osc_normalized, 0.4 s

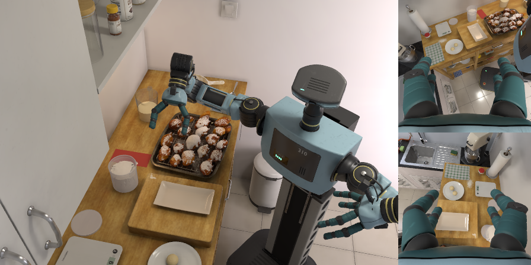R 440 -299 1381, 63 39 -67, 60 -79 11, 91, tips 19 -53 131, 19 54 132, -19 54 132, -19 -54 132. L 346 264 1383, 24 -73 -64, -97 -22 -11, 112, tips 19 66 131, 19 -66 131, -19 -66 131, -19 66 131. Base. Camera 1018 428 2219, -52 -52 -68, -72 69 1

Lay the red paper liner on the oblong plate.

[-0.089, -0.404, -0.389, -0.001, 0.088, -0.467, -0.05, 0.000, 0.071, 0.001, 0.000, -0.084, 0.001, 0.000, -0.084, 0.001, 0.000, 0.084, 0.001, -0.006, -0.004, 0.002, 0.000, 0.000, 0.000, -1.00, 0.000, 0.000, 0.000, 0.000, 0.000, 0.000, 0.000, 0.000, 0.000, 0.000, 0.000, 0.000, 0.000, 0.000, 0.000]
